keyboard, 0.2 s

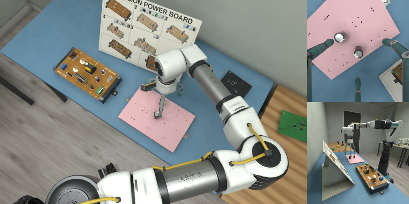R 65 905 344, 0 100 0, 19 0 98, 129, tips 0 -70 205, 62 36 206, -62 36 206. Base. Camera 983, 3 94 34, 100 -3 0

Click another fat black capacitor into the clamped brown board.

> x18 thumb 0 7 0 index -5 -3 0 middle 5 -3 0
